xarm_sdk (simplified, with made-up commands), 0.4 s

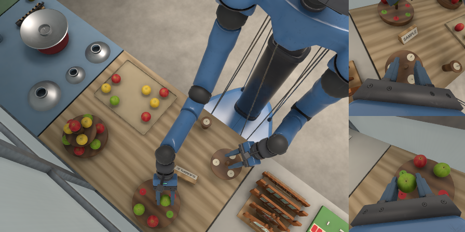R 725 -16 99, 57 44 -69, 62 -79 0, 47. L 429 97 133, 52 -43 -73, -63 -77 0, 40. Base. Camera 760 61 1373, -26 -21 -94, -62 78 0
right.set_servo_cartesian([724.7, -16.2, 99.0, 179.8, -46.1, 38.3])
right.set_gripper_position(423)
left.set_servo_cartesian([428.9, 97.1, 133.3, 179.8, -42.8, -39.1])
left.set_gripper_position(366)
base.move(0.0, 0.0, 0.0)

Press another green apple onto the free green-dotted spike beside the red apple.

right.set_servo_cartesian([756.7, 29.0, 92.0, 179.8, -45.9, 43.6])
right.set_gripper_position(372)
left.set_servo_cartesian([428.7, 97.0, 133.4, 179.7, -42.8, -39.1])
base.move(0.1, 0.0, 0.0)
